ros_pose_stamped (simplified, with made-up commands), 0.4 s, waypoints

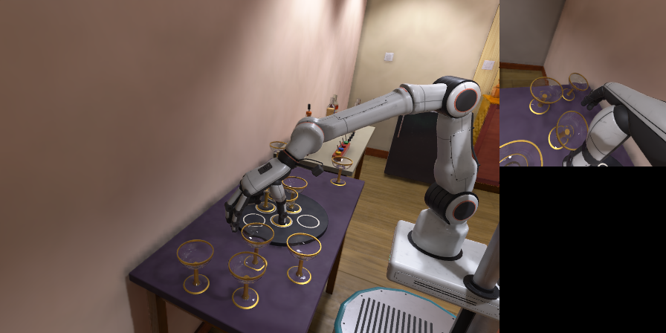R 560 402 155, -1 0 -100, 75 66 -1, 124, tips 21 -6 177, 33 139 178, 9 139 178, -14 57 94, -30 55 85. Base. Camera 245 1079 674, 42 -81 -42, -87 -48 5
pose: {position: {x: 0.5600, y: 0.4023, z: 0.1546}, orientation: {x: -0.412, y: -0.911, z: 0.002, w: 0.003}}
gripper: {position: 0.1239}
thumb: {thumb_x: 0.0210, thumb_y: -0.0062, thumb_z: 0.1766}
index: {index_x: 0.0333, index_y: 0.1390, index_z: 0.1782}
middle: {middle_x: 0.0091, middle_y: 0.1392, middle_z: 0.1780}
ring: {ring_x: -0.0140, ring_y: 0.0571, ring_z: 0.0940}
little: {little_x: -0.0302, little_y: 0.0551, little_z: 0.0845}
base: {forward: 0.0000, left: 0.0000, turn_left: 0.000}

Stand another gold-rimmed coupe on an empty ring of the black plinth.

pose: {position: {x: 0.5598, y: 0.4020, z: 0.1202}, orientation: {x: -0.418, y: -0.908, z: 0.005, w: 0.002}}
gripper: {position: 0.0928}
thumb: {thumb_x: 0.0212, thumb_y: 0.0087, thumb_z: 0.1767}
index: {index_x: 0.0332, index_y: 0.1247, index_z: 0.1782}
middle: {middle_x: 0.0090, middle_y: 0.1244, middle_z: 0.1780}
ring: {ring_x: -0.0141, ring_y: 0.0572, ring_z: 0.0933}
little: {little_x: -0.0298, little_y: 0.0550, little_z: 0.0846}
base: {forward: 0.0003, left: 0.0004, turn_left: 0.000}
